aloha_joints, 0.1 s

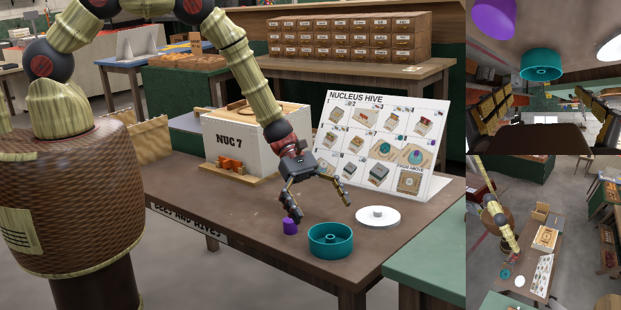R joints 54 49 42 68 -93 51 -26, 243 -659 90, -47 -67 -57, 82 -58 0, 132. Torso joints 310. Base. Camera -771 -1105 676, 77 54 -35, 53 -84 -12
[0.944, 0.858, 0.727, 1.188, -1.627, 0.889, -0.448, 1.00, 0.310, 0.000, 0.000, 0.000]

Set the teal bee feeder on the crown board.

[0.950, 0.863, 0.727, 1.182, -1.635, 0.886, -0.445, 1.00, 0.310, 0.000, 0.000, 0.000]
